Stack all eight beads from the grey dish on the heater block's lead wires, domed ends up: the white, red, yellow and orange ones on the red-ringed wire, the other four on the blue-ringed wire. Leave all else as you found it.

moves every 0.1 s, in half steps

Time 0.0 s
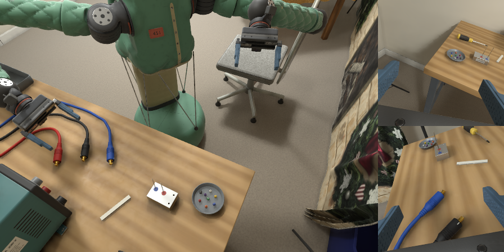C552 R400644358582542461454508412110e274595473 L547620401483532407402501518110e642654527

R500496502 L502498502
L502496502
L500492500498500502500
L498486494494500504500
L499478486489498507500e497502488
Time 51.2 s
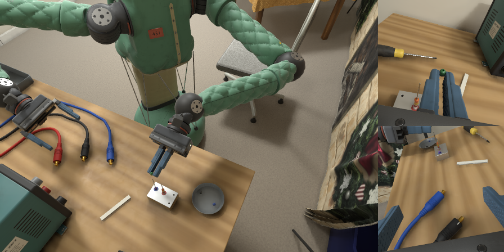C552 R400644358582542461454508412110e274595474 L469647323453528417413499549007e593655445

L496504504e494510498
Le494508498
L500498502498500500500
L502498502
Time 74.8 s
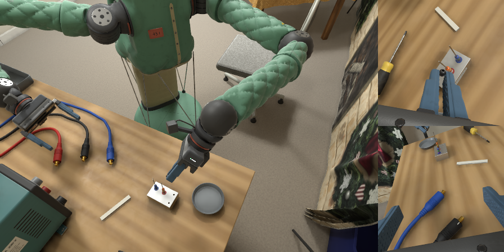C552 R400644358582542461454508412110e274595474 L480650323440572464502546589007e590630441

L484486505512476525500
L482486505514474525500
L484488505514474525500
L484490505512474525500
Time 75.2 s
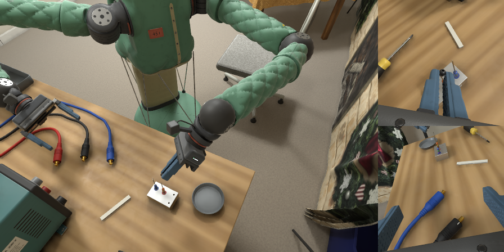C552 R400644358582542461454508412110e274595474 L477648323435564459478535591007e592632442

L484490505512474523500
L484490505512474523500
L484490505512474525500
L486492505514474525500
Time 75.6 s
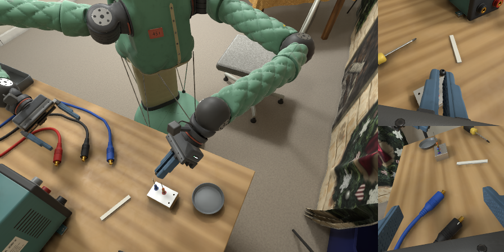C552 R400644358582542461454508412110e274595474 L473646323433557453456520587007e593633443

L486494505514476525500
L486496505511478521500
L488502505509482519500
L490504505507486513500
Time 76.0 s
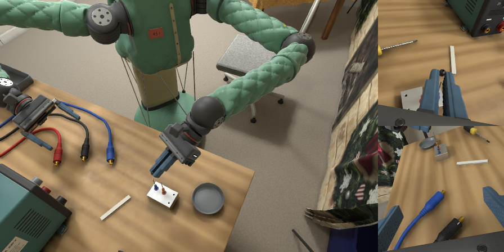C552 R400644358582542461454508412110e274595474 L470646324433551447440505580007e594634444

L496508504505490508500e494504496
Le494500496
hold
hold
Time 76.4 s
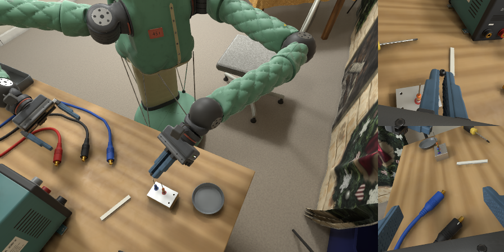C552 R400644358582542461454508412110e274595474 L469648324433550445436500577007e595633444

L500502504
L500508504
L500518504
L500522504
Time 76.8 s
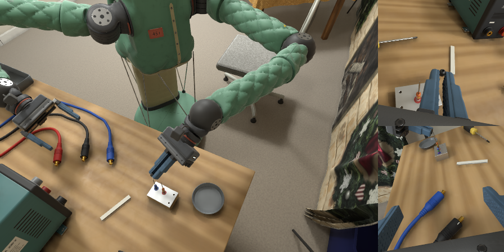C552 R400644358582542461454508412110e274595474 L469650324433550445437500577007e595634444

L502520504
L502512502
L500512502
L500514502
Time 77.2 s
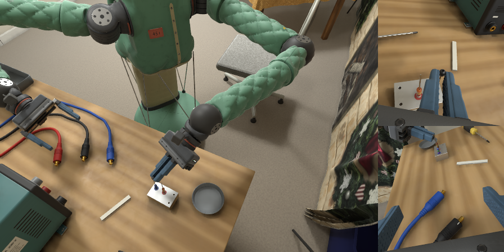C552 R400644358582542461454508412110e274595474 L469654324433550445437500577007e595637444

L500520504
L502526504
L502524504
L500516502
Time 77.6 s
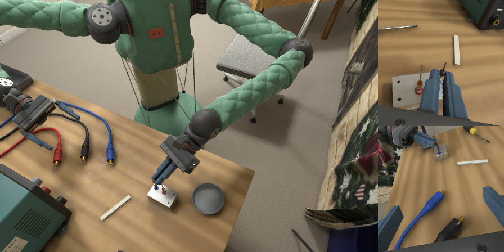C552 R400644358582542461454508412110e274595474 L469660324433550445437500577007e595640445

L500506502
hold
hold
L500498504500500500506
hold
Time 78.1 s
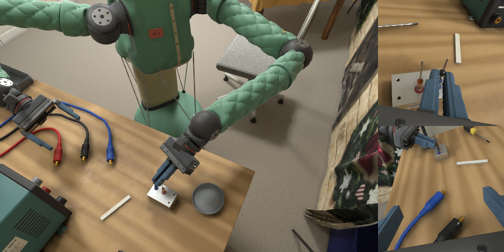C552 R400644358582542461454508412110e274595474 L469661324433550445437500577007e595641445

hold
L502496502
hold
hold
hold
